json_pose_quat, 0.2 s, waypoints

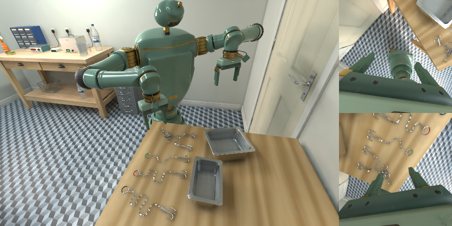R 514 -233 145, 4 2 -100, 6 -100 -2, 70. L 433 189 227, 0 0 -100, 0 -100 0, 110. Camera 1069 -379 585, -77 29 -56, 39 92 -5
{"right": {"position": [0.514, -0.233, 0.145], "rotation": [0.012, -0.999, -0.031, -0.018], "gripper": 0.070}, "left": {"position": [0.433, 0.189, 0.227], "rotation": [0.000, 1.000, 0.000, -0.001], "gripper": 0.110}}

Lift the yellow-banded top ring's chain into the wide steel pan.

{"right": {"position": [0.503, -0.219, 0.128], "rotation": [0.035, -0.993, -0.093, -0.061], "gripper": 0.034}}
